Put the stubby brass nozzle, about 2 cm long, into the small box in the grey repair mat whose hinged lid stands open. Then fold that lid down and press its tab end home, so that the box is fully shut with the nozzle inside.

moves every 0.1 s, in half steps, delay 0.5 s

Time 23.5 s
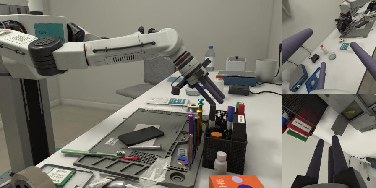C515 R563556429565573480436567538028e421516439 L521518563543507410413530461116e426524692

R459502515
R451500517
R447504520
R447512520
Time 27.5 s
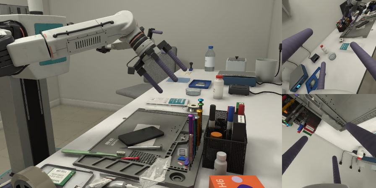C515 R525541442566573480437568538116e395513416 L521518563543507410413530461116e426524691

hold
hold
hold
hold
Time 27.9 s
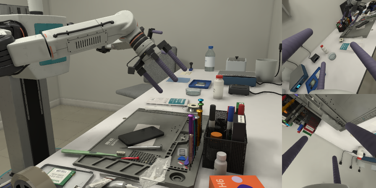C515 R525541442566573480437568538116e395513416 L521518563543507410413530461116e426524691

hold
hold
hold
hold
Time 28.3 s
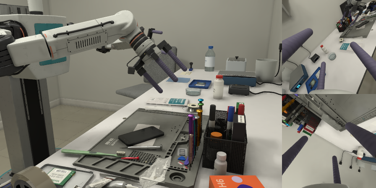C515 R525541442566573480437568538116e395513416 L521518563543507410413530461116e426524691

done
